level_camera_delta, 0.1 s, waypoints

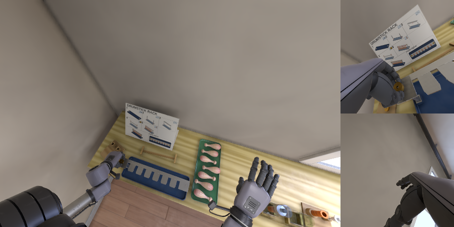R 296 524 78, 53 45 71, 25 -89 38, 96, tips 15 -12 123, 26 105 124, 5 106 125, -16 106 122, -40 102 103. L -305 849 184, 0 100 0, -15 0 -99, 18, tips 15 -30 124, 22 -64 125, 5 -64 125, -12 -42 56, -27 -39 52. Base. Camera 1043, 0 84 54, 100 0 0

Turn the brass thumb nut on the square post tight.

R500500500500500500500i500500500r500500500 L500499501500545499485t503470487i499515495m500516493r500499499l500499499 B500500500
